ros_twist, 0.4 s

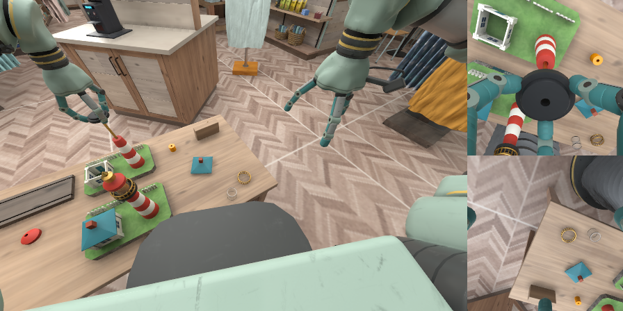R 383 -281 1082, 0 0 -100, -23 97 0, 142, tips 0 -82 147, 71 41 147, -71 41 147. L 569 344 1029, 0 1 -100, 96 -28 0, 52, tips 0 35 146, 29 -17 146, -29 -16 146. Base. Camera 100 -13 1339, 61 -10 -79, -17 -99 0

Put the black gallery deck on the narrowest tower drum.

right_twist: {linear: {x: 0.000, y: 0.000, z: 0.000}, angular: {x: 0.00, y: 0.00, z: 0.00}}
right_gripper: {position: 0.142}
right_thumb: {thumb_x: 0.000, thumb_y: 0.000, thumb_z: 0.000}
right_index: {index_x: 0.000, index_y: 0.000, index_z: 0.000}
right_middle: {middle_x: 0.000, middle_y: 0.000, middle_z: 0.000}
left_twist: {linear: {x: -0.002, y: 0.000, z: -0.045}, angular: {x: 0.00, y: 0.00, z: 0.00}}
left_gripper: {position: 0.037}
left_thumb: {thumb_x: 0.000, thumb_y: 0.000, thumb_z: 0.000}
left_index: {index_x: 0.000, index_y: 0.000, index_z: 0.000}
left_middle: {middle_x: 0.000, middle_y: 0.000, middle_z: 0.000}
cmd_vel: {linear: {x: 0.000, y: 0.000}, angular: {z: 0.000}}
